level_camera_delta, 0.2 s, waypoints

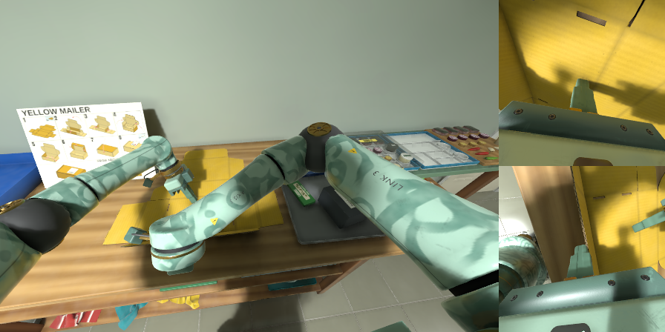R -172 449 184, -29 90 32, -12 -37 92, 0. L -204 498 366, 35 92 -18, -13 24 96, 0. Base. Head -13 42. Camera 515, 0 68 74, 100 0 0

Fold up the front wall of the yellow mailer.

R495492525507502497501 L501507497499500500501 B500500500
